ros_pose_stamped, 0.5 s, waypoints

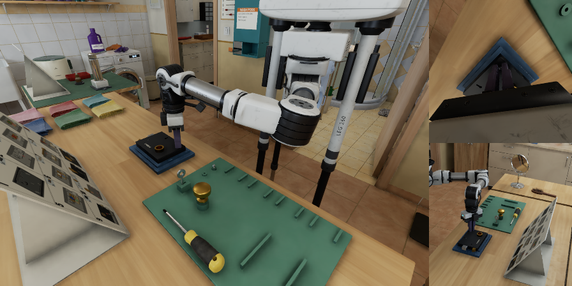R 604 -288 51, 1 0 -100, 71 70 0, 8. Base. Camera 1050 165 435, -70 -48 -52, -56 83 -1
pose: {position: {x: 0.6042, y: -0.2879, z: 0.0506}, orientation: {x: 0.384, y: 0.923, z: 0.001, w: 0.003}}
gripper: {position: 0.0078}
base: {forward: 0.0000, left: 0.0000, turn_left: 0.000}

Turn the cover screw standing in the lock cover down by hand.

pose: {position: {x: 0.6039, y: -0.2880, z: 0.0506}, orientation: {x: 0.499, y: 0.867, z: 0.001, w: 0.003}}
gripper: {position: 0.0000}
base: {forward: -0.0001, left: 0.0001, turn_left: 0.000}
